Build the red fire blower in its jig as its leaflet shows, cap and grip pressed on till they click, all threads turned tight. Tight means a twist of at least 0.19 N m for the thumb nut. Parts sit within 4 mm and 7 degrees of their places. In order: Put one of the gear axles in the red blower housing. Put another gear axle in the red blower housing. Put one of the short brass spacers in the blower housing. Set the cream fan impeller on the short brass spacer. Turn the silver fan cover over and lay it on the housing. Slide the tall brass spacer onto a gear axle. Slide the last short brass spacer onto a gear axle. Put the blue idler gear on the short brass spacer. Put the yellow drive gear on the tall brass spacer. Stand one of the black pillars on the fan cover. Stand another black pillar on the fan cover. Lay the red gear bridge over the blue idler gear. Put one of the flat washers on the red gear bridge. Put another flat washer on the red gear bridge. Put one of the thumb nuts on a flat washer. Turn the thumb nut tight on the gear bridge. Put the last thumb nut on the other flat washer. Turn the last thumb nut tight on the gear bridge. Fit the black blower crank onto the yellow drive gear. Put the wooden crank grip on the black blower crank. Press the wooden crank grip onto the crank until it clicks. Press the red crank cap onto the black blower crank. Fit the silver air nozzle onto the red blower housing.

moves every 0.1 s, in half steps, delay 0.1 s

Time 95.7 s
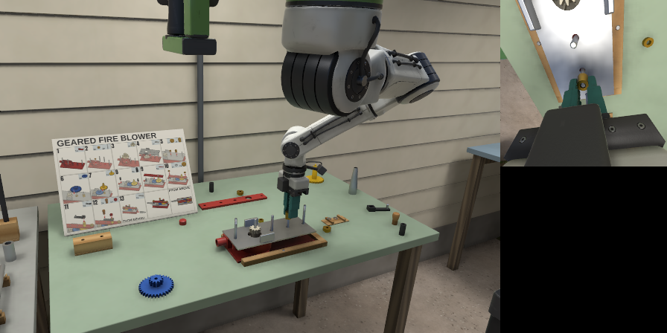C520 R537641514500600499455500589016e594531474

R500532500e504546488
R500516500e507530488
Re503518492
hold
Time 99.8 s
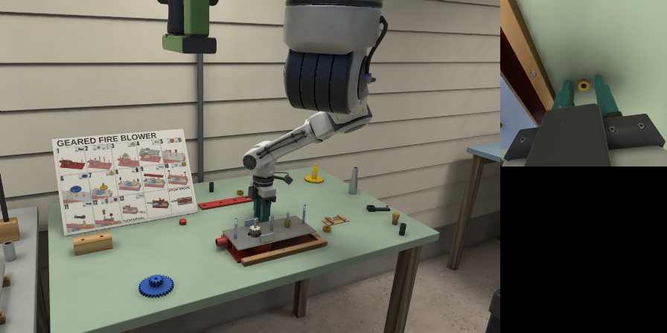C520 R517657541500600499455500589036e564551487

R500500500500500500472
hold
hold
hold
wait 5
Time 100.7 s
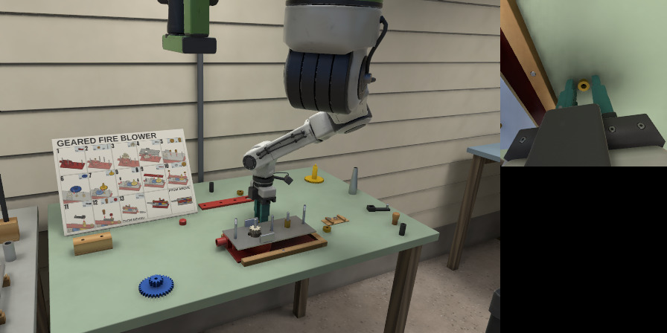C520 R517657541500600499455500589018e564551487

hold
hold
hold
R500484497
R500466493e518472503
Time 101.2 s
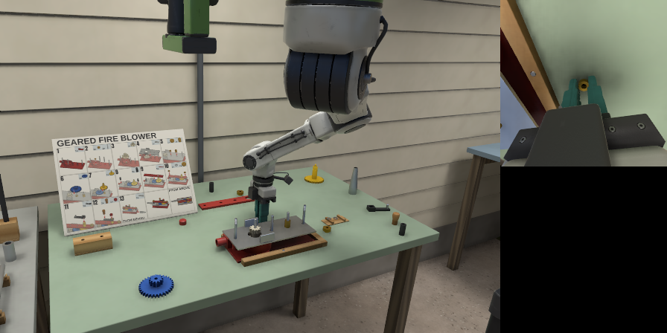C520 R517657541500600499455500589016e565551487

R507448475e540454497
R510438450
R514434432
R513438427
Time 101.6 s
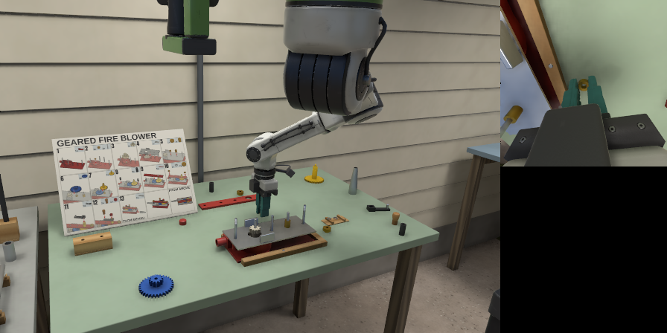C520 R518644532500600500455500589016e575541485

R514440425
R514440425e551450476
R515442424
R514446425
